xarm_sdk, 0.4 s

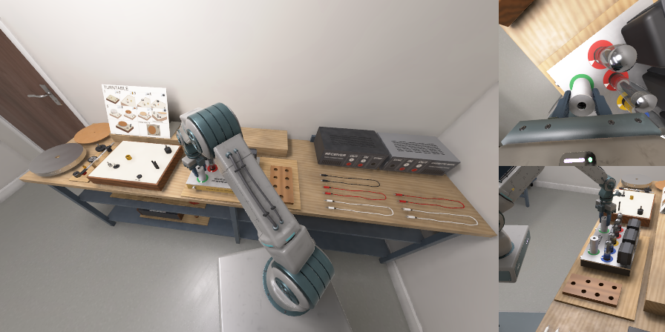R 572 287 122, 0 0 -100, 68 -74 0, 40. Base. Head -10 48. Camera 1 137 759, 66 -12 -74, -17 -99 0
arm.set_servo_cartesian([572.5, 286.5, 122.3, 179.7, -0.1, 42.6])
arm.set_gripper_position(310)
base.move(0.0, 0.0, 0.0)
head.move(-9.9, 48.0)

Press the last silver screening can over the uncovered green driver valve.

arm.set_servo_cartesian([572.3, 285.8, 123.1, 179.7, -0.1, 42.6])
arm.set_gripper_position(449)
